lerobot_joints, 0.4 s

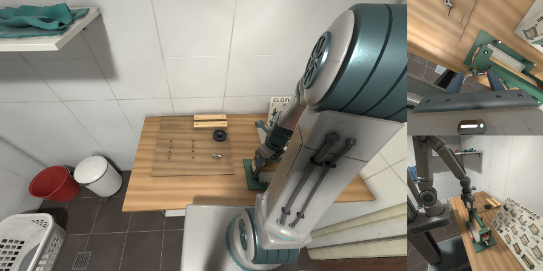R joints -2 9 -22 142 7 29 -61, 343 -92 971, 0 0 -100, 59 -81 0, 56. Torso joints 562. Base. Camera -1 152 1567, 62 1 -78, 2 -100 0
{"j1.pos": -2.5, "j2.pos": 9.2, "j3.pos": -21.7, "j4.pos": 142.3, "j5.pos": 6.8, "j6.pos": 29.2, "j7.pos": -61.0, "grip.pos": 51, "t1.pos": 561.8, "forward.pos": 0.0, "left.pos": 0.0, "turn_left.pos": 0.0}

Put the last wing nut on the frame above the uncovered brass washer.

{"j1.pos": -6.0, "j2.pos": 5.9, "j3.pos": -21.6, "j4.pos": 140.0, "j5.pos": 3.6, "j6.pos": 34.7, "j7.pos": -51.5, "grip.pos": 51, "t1.pos": 561.8, "forward.pos": 0.0, "left.pos": 0.0, "turn_left.pos": 0.0}
